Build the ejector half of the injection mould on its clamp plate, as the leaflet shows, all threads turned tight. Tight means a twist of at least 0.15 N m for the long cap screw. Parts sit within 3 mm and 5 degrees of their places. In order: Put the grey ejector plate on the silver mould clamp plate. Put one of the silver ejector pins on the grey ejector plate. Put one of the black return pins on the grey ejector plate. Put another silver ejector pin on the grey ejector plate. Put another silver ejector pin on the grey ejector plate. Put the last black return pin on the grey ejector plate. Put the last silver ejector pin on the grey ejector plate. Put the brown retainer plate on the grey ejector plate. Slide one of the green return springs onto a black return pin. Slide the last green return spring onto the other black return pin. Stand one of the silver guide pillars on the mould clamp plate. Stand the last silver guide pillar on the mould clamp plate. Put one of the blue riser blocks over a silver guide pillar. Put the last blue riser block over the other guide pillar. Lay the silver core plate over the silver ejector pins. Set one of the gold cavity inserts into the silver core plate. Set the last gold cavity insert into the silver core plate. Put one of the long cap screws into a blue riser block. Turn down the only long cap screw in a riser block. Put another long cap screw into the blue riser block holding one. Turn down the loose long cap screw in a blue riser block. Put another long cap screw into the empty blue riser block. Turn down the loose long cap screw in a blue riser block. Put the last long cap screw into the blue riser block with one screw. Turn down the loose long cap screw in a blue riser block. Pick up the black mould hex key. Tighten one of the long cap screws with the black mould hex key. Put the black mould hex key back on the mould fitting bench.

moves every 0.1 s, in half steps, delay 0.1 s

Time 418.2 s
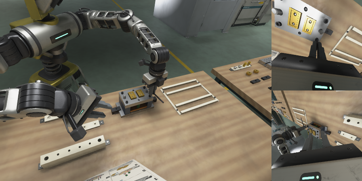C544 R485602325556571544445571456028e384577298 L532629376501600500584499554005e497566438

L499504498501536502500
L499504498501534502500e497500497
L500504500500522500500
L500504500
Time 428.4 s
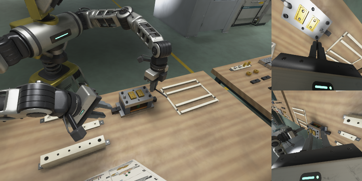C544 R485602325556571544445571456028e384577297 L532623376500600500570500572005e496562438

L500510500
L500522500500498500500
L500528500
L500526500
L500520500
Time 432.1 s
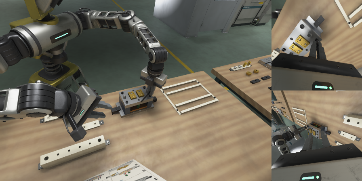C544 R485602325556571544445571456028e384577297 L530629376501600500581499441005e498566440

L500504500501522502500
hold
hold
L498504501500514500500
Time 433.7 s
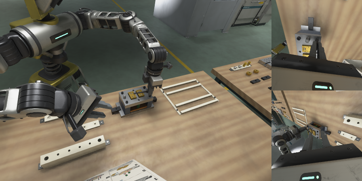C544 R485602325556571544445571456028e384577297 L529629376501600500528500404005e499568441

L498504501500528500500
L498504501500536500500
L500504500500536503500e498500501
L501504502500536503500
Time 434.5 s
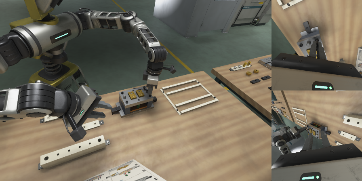C544 R485602325556571544445571456028e384577297 L529629377500600499480500402005e499568443

hold
hold
L500504500501514502500
L501504502501528502500
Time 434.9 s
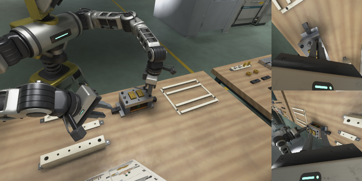C544 R485602325556571544445571456028e384577297 L529629377501600499475500403005e500568443

L501504502500536500500
L500504503500536500500
L497504503500536500500e503500503
L497504503501536502500
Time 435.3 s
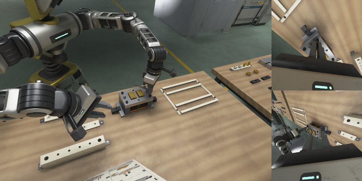C544 R485602325556571544445571456028e384577297 L529629378501600499449500414005e500569444

L498504501501536502500
L503504500500534500500
L503504500500522500500
hold
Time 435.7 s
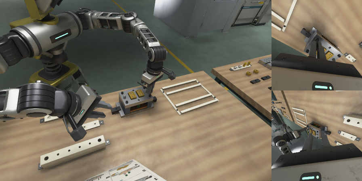C544 R485602325556571544445571456028e384577297 L529629378500600500432500427005e500569444

hold
L502504499500492500500
L502504499500484500500
L502504499500482500500e497492497
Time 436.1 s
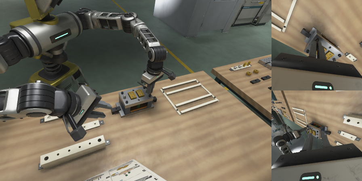C544 R485602325556571544445571456028e384577297 L529629378500600500433500425005e500569444

L502504499500484500500
hold
L502502499500496500500
L502492499500494500500
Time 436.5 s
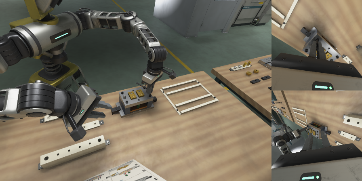C544 R485602325556571543445571456028e384577297 L529629378500600500440500420005e500568443

L502480499500490500500
L502476499500478500500
L502482499500464500500
L502490499500448500500
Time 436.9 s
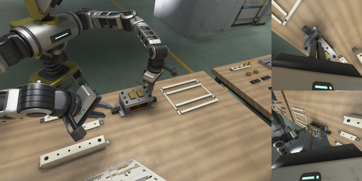C544 R485602325556571544445571456028e384577297 L530625378500600500454500411005e499567443

L502492499500436500500
L502494499500428500500
L503494497500422500500e495490494
L503494497500420500500
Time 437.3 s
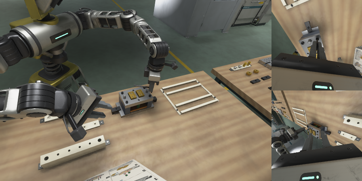C544 R485602325555571544445571456028e384577297 L530624377500600500503500400005e499566442

L502494499500420500500
L502496499500420500500
L502494499500420500500e495488491
L502494499500420500500
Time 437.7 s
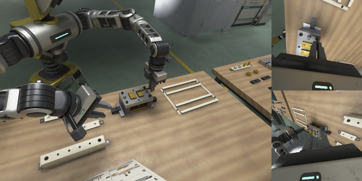C544 R485602325555571544445571456028e384577297 L531623377500600500558500419005e498564441

L502494499500420500500
L503496497500420500500
L503494497500420500500
L502494499500418500500e495490491
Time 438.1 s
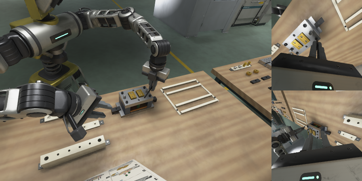C544 R485602325555571544445571456028e384577297 L531622376500600500594500465005e497563440

L502494499500418500500
L502496499500420500500
L502496499500420500500
L502496499500422500500e495494494
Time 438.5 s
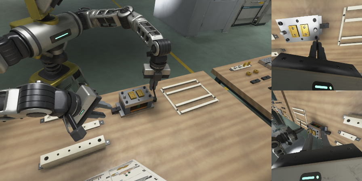C544 R485602325556571544445571456028e384577297 L531621376500600500599500517005e496562439

L502496499500426500500
L502500499498438501500
L502504499498450501500
L503510500500466500500
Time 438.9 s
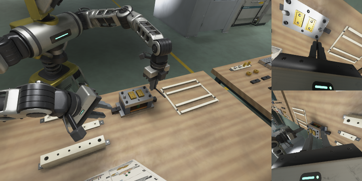C544 R485602325555571544445571456028e384577297 L532621376500600500576500565005e496562438

L502512499500478500500
L500510500
L500504500
hold
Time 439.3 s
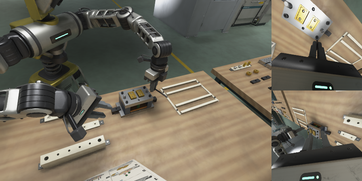C544 R485602325556571544445571456028e384577298 L532623376500600500569500572005e496562438

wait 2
L500510500
L500520500e500502497
L500528500
L500526500500500497500
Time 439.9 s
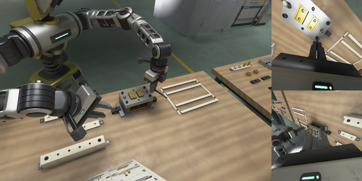C544 R485602325555571544445571456028e384577297 L532625376499600500569500572005e496563438

L500522500
L502514499
L500508500500514500500
L500504500500528500500
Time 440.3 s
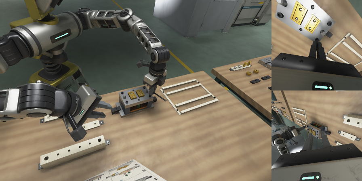C544 R485602325555571544445571456028e384577297 L532629376501600500569499572005e496565438

L500506500500534500500
L497506500500536500500
L497506500500536500500
L496506498501536502500
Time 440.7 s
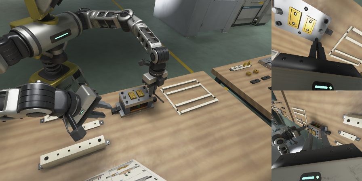C544 R485602325556571544445571456028e384577297 L532629376501600500585499552005e497565439

L497506500501538502500
L499506498500536500500e500500500
L500504500498522501500
hold
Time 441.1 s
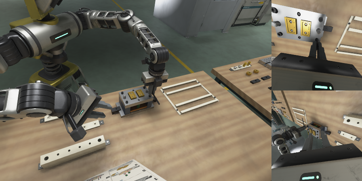C544 R485602325556571544445571456028e384577297 L531629375501600500595499530005e497565439

hold
hold
L498504501500516500500
L497504500500530500500
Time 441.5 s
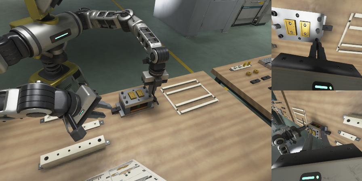C544 R485602325556571544445571456028e384577297 L531629375500600499596500528005e497565439

L497504500500536500500
L499504498500536500500
L499504498500536500500
L499504498500536500500
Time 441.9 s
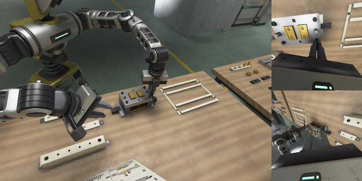C544 R485602325556571544445571456028e384577297 L531629375500600499600500502005e497566439

L498504501500536500500e500496500
L498504501500534500500
L498504501500522500500
hold
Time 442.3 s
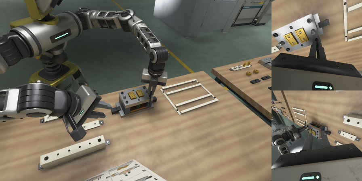C544 R485602325556571544445571456028e384577297 L531629375500600499598500480005e497566439

hold
L499504498500516500500
L497504500500530500500
L497504500500536500500
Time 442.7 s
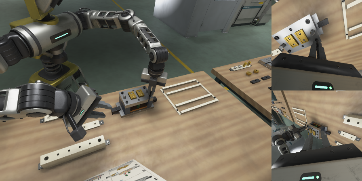C544 R485602325556571544445571456028e384577297 L530629375500600499595499470005e498566440

L498504501501536502500
L498504501501536502500
L497504503500536500500
L497504503500536500500
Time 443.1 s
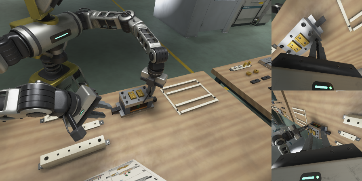C544 R485602325556571544445571456028e384577297 L530629375500600500586500449005e498567440

L498504501500534500500
L500504500500522500500
hold
hold
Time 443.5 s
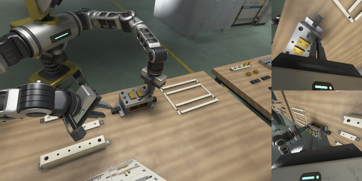C544 R485602325556571544445571456028e384577297 L530629376500600500573499432005e498567441

L500504500500516500500e499496498
L498504501500530500500
L498504501500536500500
L497504503501536502500
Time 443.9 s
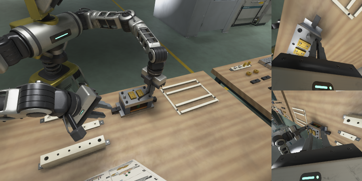C544 R485602325556571544445571456028e384577297 L530629376501600499563499422005e498567441

L498504501501536502500
L498504501500536500500
L498504501500536500500
L498504501500534500500
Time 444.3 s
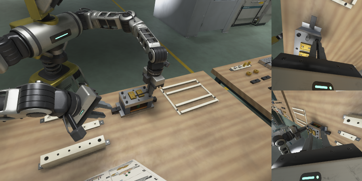C544 R485602325556571544445571456028e384577297 L529629376501600500541499409005e499567442

L500504500500522503500
hold
L500504500500502500500
hold
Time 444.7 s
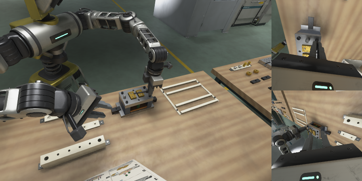C544 R485602325556571544445571456028e384577297 L529629376500600500529500404005e499568442

hold
L498504501500514500500e501498502
L498504501501530502500
L498504501501536502500
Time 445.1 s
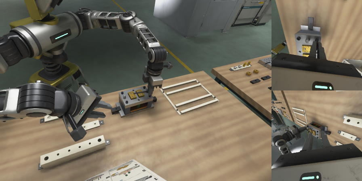C544 R485602325556571544445571456028e384577297 L529629376501600500522500402005e499568442

L501504502500536500500
L503504503498536501500
L503504503498536501500e503500500
L501504504500536500500
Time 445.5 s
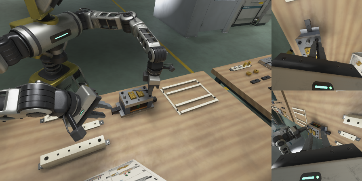C544 R485602325556571544445571456028e384577297 L529629377500600499496499400005e499568443

L500504503502534499500
L498504501501522502500
hold
hold
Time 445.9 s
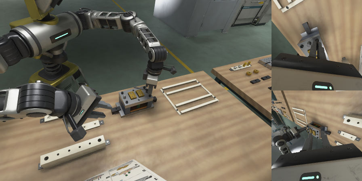C544 R485602325556571544445571456028e384577297 L530629377500600500478500403005e499568443

L498504501500516500500
L500504500500530500500
L500504503500536500500
L500504503500536500500
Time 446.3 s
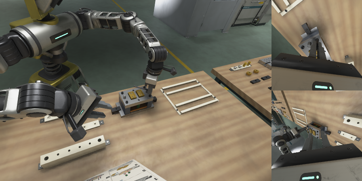C544 R485602325556571544445571456028e384577297 L530629377500600500464500407005e500569443

L498504504501536502500
L497504503501536502500e500500500
L498504501500536500500
L500504500500534500500
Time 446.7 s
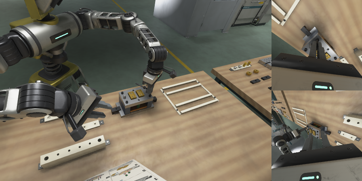C544 R485602325556571544445571456028e384577297 L529629378500600500441500419005e500569444

L502504499501522502500
hold
L502504499500502500500
hold
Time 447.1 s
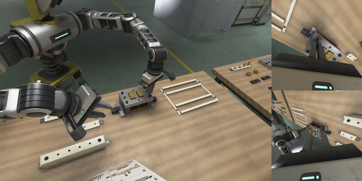C544 R485602325556571544445571456028e384577297 L529629378499600500431500427005e500569443

hold
L502504499500492500500
L502504499500484500500
L502504499500482500500
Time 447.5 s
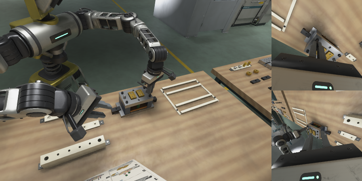C544 R485602325556571544445571456028e384577297 L529629378499600500435500424005e500569443

L502504499499486498500
L503504500499492498500
L503502500500496500500
L503492500500494500500
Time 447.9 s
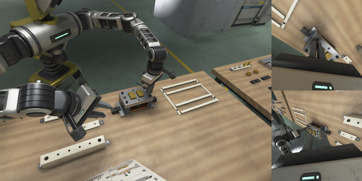C544 R485602325556571544445571456028e384577297 L529629378500600500440500420005e500569444

L503480500500490500500
L502476499500478500500e495482497
L499482498500464500500e496484495
L502488499500448500500e497490497
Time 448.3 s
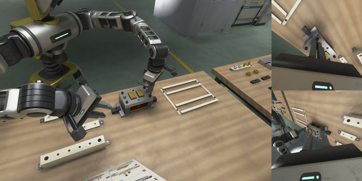C544 R485602325555571544445571456028e384577297 L530626378500600500450500413005e500567443

L502492499500436500500e497492497
L502494499500428500500e497494497
L503494497500424500500
L503494497500420500500
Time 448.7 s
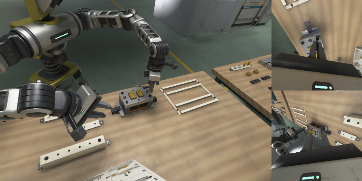C544 R485602325556571544445571456028e384577297 L530624378500600499496499400005e499565443

L502496499500420500500e496490495
L502496499500420500500
L502494499500420500500
L503494497500420500500
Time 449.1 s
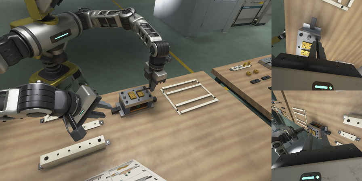C544 R485602325556571544445571456028e384577297 L531623377500600500558499419005e498564442

L503494497500420500500e495492494
L502496499500418500500
L502494499500418500500
L502496499498420501500e496490493
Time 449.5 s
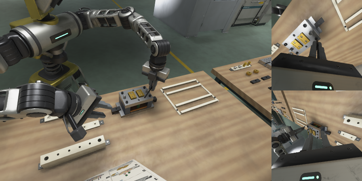C544 R485602325556571544445571456028e384577297 L531622377501600500591499459005e497563441

L503494497498420501500
L503494497500420500500
L502494499500420500500
L502496499500422500500
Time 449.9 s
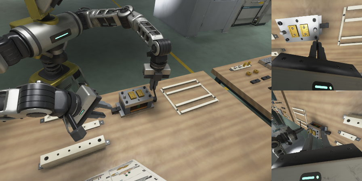C544 R485602325555571544445571456028e384577297 L532621376500600500597500524005e496561439

L502496499500426500500
L502500499500438500500e495494494
L502504499500450500500
L502510499500466500500
